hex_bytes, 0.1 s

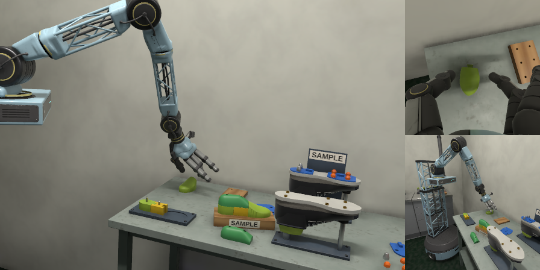R -18 541 1748, 33 87 37, 79 -4 -61, 75, tips 0 -50 175, 30 125 157, 0 48 178, -30 122 159. Camera 629, 1 21 98, 100 -7 0

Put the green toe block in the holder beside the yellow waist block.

7DA7F38327F280081A818800800800800800800800800800800800800
